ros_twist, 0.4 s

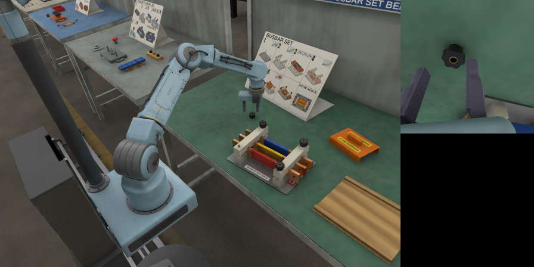R 683 82 49, 0 0 -100, 65 -76 0, 48. Camera -119 -666 824, 42 65 -63, 78 -62 -12

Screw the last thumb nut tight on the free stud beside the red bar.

twist: {linear: {x: -0.002, y: -0.001, z: -0.030}, angular: {x: 0.00, y: 0.00, z: 0.00}}
gripper: {position: 0.048}
